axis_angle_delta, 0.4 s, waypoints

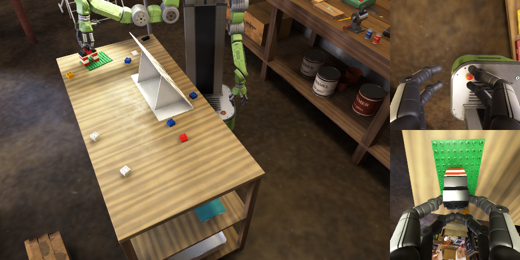R 219 -720 918, 16 -21 -97, 78 62 0, 41, tips 18 -26 146, 18 31 146, -18 5 140, -18 -5 140. L 249 206 442, 0 0 -100, 0 -100 0, 49, tips 18 33 146, 18 -33 146, -18 -33 146, -18 33 146. Base. Camera 1816 -148 1865, -68 2 -73, 5 100 -2

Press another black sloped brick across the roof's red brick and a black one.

right position: -0.1 0.0 -0.7; rotation: -0.15 -0.06 0.99 0.5; gripper: 2.6; thumb: 0.0 3.2 -1.4; index: 0.0 -4.6 -2.1; middle: 0.0 -1.9 -1.1; ring: 0.0 2.0 -1.3
left position: 0.0 0.0 0.0; rotation: -0.90 -0.44 -0.02 0.1; gripper: 5.0; thumb: 0.0 0.1 0.1; index: 0.0 0.0 0.1; middle: 0.0 0.0 0.1; ring: 0.0 0.0 0.1
base: 0.0 0.0 0.0
